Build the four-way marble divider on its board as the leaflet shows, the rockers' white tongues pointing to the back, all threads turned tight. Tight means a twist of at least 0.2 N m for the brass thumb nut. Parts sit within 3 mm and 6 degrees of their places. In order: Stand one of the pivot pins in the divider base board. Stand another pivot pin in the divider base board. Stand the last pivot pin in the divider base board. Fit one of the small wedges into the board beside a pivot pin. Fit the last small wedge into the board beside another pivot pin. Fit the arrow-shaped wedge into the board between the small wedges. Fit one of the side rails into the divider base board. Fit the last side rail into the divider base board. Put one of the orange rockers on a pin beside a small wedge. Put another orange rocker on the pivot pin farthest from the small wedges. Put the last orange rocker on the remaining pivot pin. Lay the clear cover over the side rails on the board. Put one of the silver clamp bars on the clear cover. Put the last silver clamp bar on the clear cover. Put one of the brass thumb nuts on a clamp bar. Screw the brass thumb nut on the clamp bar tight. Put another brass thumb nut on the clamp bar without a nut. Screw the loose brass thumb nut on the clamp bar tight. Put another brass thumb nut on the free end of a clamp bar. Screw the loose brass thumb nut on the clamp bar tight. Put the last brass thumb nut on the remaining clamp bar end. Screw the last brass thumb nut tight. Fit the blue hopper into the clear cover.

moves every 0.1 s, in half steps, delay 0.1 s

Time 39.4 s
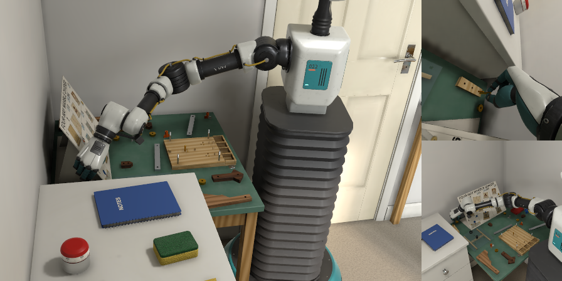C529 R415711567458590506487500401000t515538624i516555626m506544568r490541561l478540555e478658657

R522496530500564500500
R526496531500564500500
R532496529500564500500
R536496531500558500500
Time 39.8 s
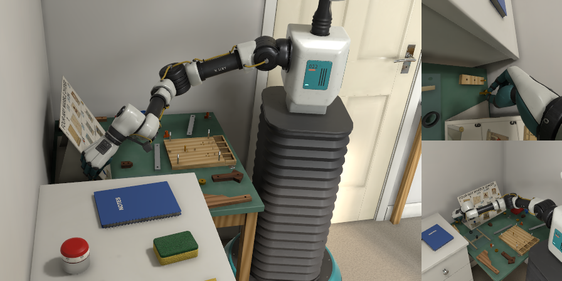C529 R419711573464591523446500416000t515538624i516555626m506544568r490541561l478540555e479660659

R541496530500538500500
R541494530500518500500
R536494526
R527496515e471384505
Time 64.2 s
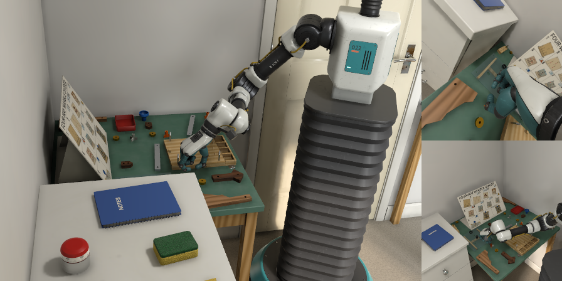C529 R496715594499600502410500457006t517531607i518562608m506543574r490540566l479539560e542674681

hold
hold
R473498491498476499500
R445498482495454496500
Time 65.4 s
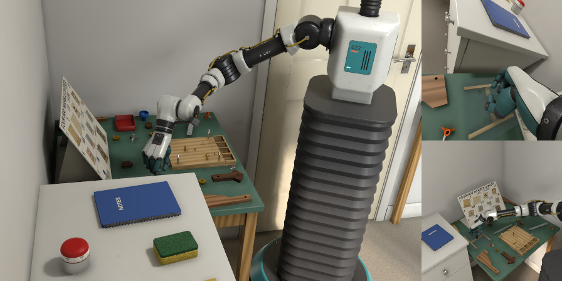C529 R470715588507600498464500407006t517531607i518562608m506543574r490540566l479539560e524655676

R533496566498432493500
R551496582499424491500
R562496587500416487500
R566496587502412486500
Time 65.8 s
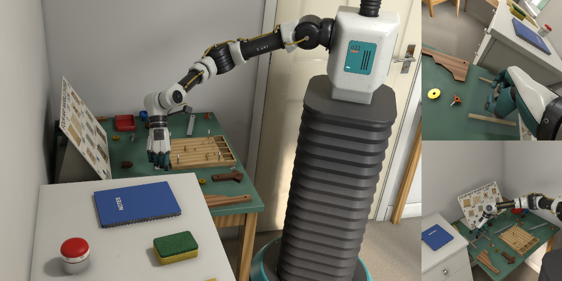C529 R476716600513599502511500401006t517531607i518562608m506543574r490540566l479539560e519645678

R568496587506410487500
R568498587508410490500
R570500590509410490500
R570498590511412491500
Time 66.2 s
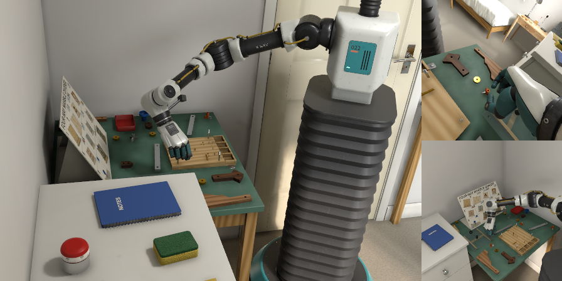C529 R489716617515598513566500425006t517531607i518562608m506543574r490540566l479539560e517642679

R570498590513412492500
R569498592515412494500
R570500590514412496500
R565508584513418498500
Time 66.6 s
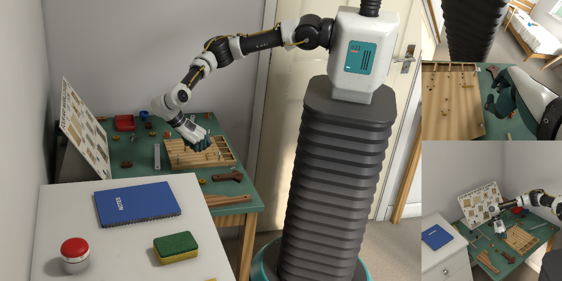C529 R501716635507596527597500474006t517531607i518562608m506543574r490540566l479539560e517640682

R558518574511430499500
R537534548508458501500
R518542521
R508534502
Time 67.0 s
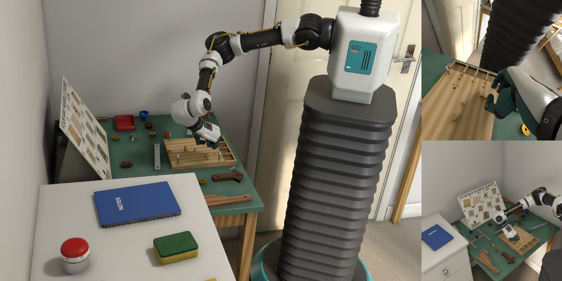C529 R510721648495594533599500514006t517531607i518562608m506543574r490540566l479539560e518638687

hold
hold
hold
R502496501
hold
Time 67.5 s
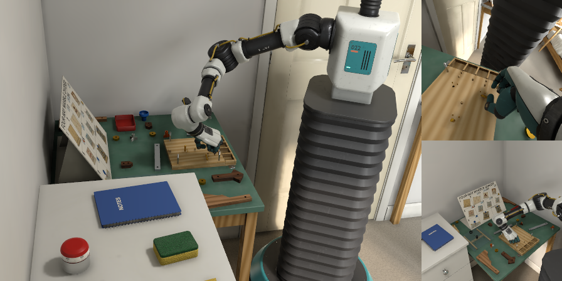C529 R510725648495594534599500514006t517531607i518562608m506543574r490540566l479539560e522647687

hold
R502496501
hold
R502496501
hold
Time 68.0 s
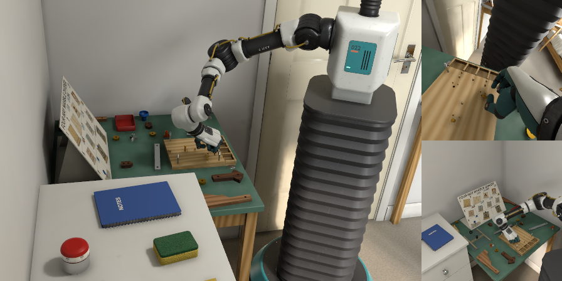C529 R510725648495594534599500514006t517531607i518562608m506543574r490540566l479539560e522646687

hold
R511498525500498500500
R522500547500496500500
R528500557
R528498551
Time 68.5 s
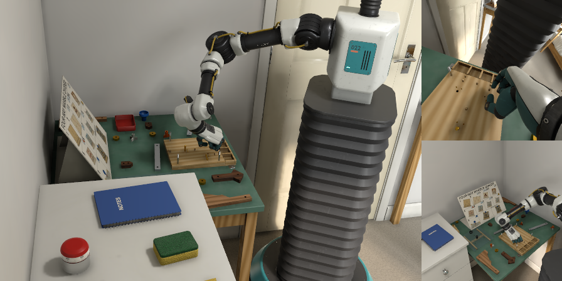C529 R513725654495594534599500516006t517531607i518562608m506543574r490540566l479539560e519639689

R524498543500498500500
R517498531e462392404
R510498514e479436422
Re493476464
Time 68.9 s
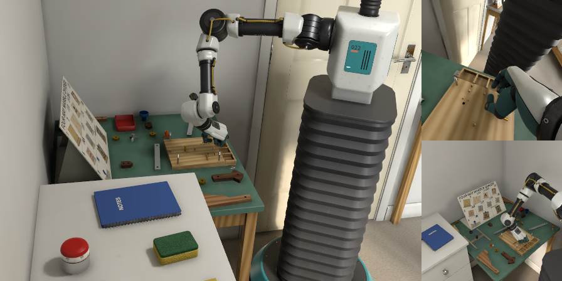C529 R517726662494594534599500517006t517531607i518562608m506543574r490540566l479539560e511615678

hold
hold
hold
hold
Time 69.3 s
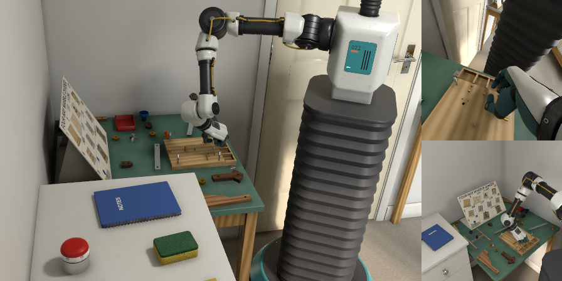C529 R517726662494594534599500517006t517531607i518562608m506543574r490540566l479539560e510612674

hold
R504494499e502510513
R504494499e503512518
R504494499e502508513
Re501504504
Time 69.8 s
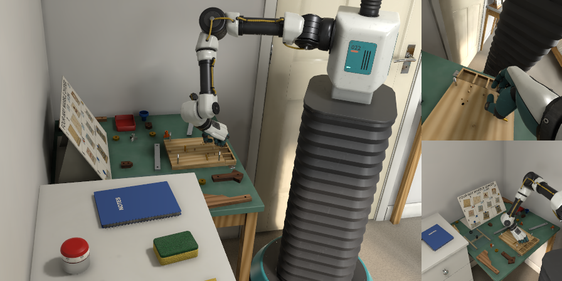C529 R517726662494594534599500517006t517531607i518562608m506543574r490540566l479539560e511613675

hold
hold
R487492494e510532541
R473488487498500499500e521566570
R467490479e532596576
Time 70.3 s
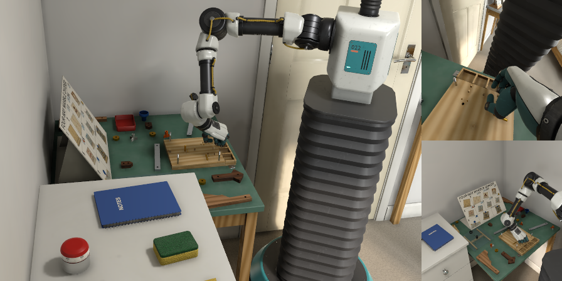C529 R516725661494594534599500517006t517531607i518562608m506543574r490540566l479539560e511615678

R471492472e534600551
R485498463e536604531
R493500456500500500500
R502502454
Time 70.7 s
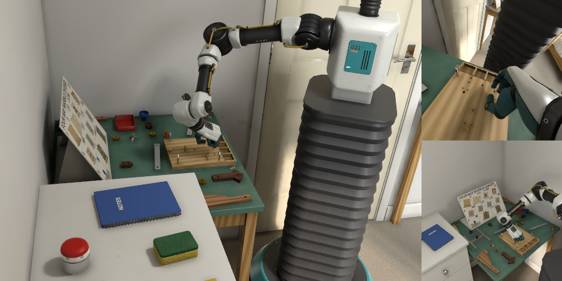C529 R510725656495594533599499516006t517531607i518562608m506543574r490540566l479539560e517633689

R505502458
R504500474499500502500
hold
hold
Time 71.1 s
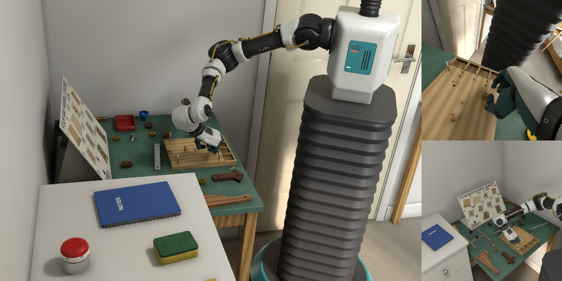C529 R510725648495594532599499516006t517531607i518562608m506543574r490540566l479539560e522647687

hold
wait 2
R503498499
R501500498
hold
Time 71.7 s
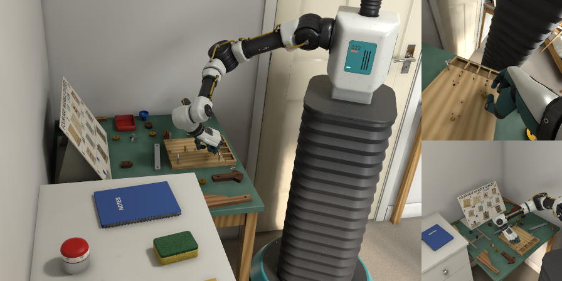C529 R510725648495595532599500516006t517531607i518562608m506543574r490540566l479539560e522647688

hold
hold
R499520497
R497542495499502502500
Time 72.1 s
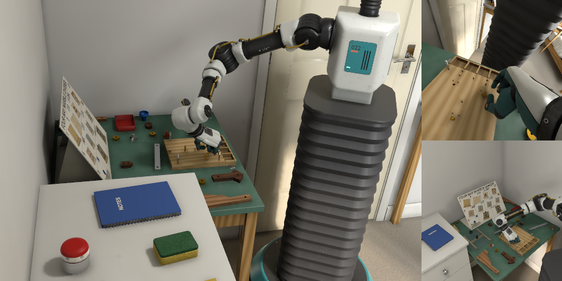C529 R510726648495595532599500517006t517531607i518562608m506543574r490540566l479539560e523648687

R502550494
R503538497
R504522499500500500500
hold
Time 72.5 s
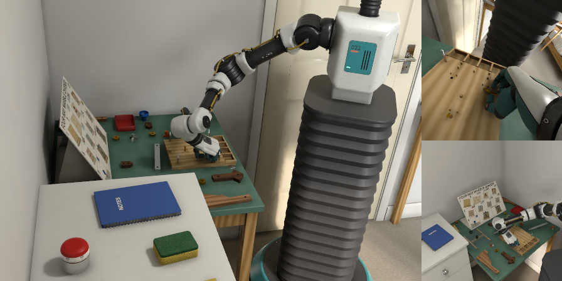C529 R510735647495595532599500515006t517531607i518562608m506543574r490540566l479539560e529659685

hold
R503498499t500505500i500495500
hold
Ri500495500
Ri501495500
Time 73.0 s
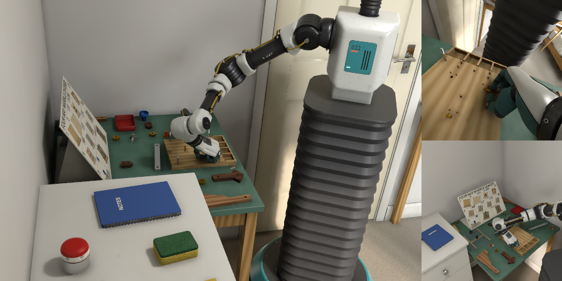C529 R510736647495595532599500516001t518535606i518559608m506543574r490540566l479539560e530660684

Rt500501500i501495500
Rt500501500i501495500
Rt500499499i500498499
Rt500500499m500500498r500500498l500500498
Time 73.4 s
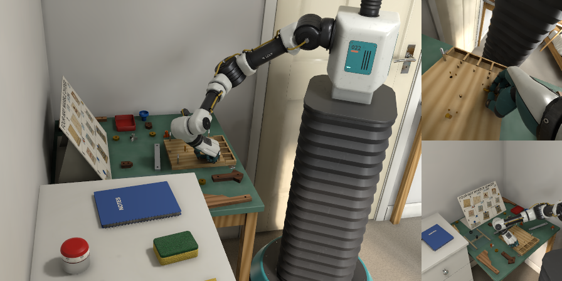C529 R510736647495595532599500515000t518537606i519553608m506543574r490540566l479539560e530660684

Rt500502499i500497499m500500497r500500497
Ri500498499m500500497r500500497l501500497
Rm500500497r500500497
Rm500500497r500501498l501501498
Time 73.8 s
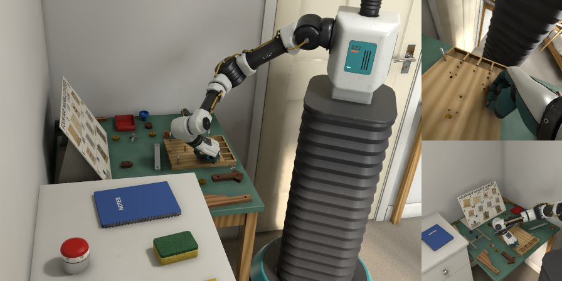C529 R510736647495595532599500515000t518536606i519552608m506543571r490540563l478539557e530660684

Rr500501498
Rl500501499
R503494499
R503486499
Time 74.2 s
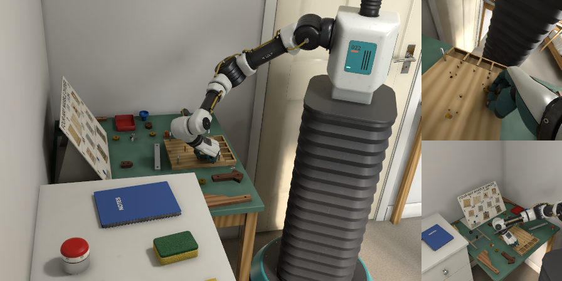C529 R510736647495595532599500515000t518537606i519553608m506543569r490541561l479540555e530660684

R501480498
R501476498
R500474500
R502470501
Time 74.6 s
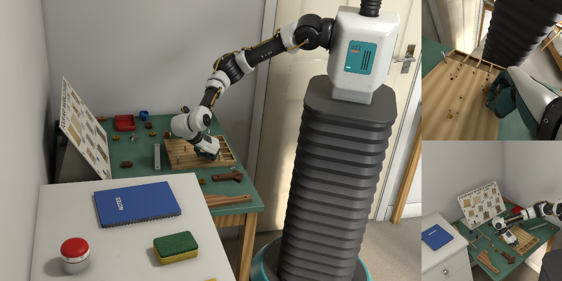C529 R510733647495595532599500515000t518537606i519553608m506543568r490541561l479540555e528658685

R502474501
R503484499
hold
R501496498
